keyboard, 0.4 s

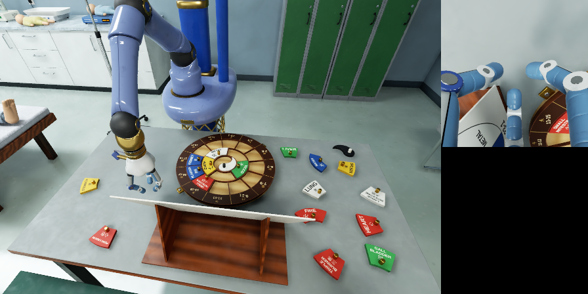R -260 592 496, 1 100 0, 77 -1 63, 29, tips 0 -23 147, 20 11 147, -20 11 147. Base. Camera 659, -2 65 76, 100 3 0

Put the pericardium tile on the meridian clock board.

> a70 f6 s74 i1 e15
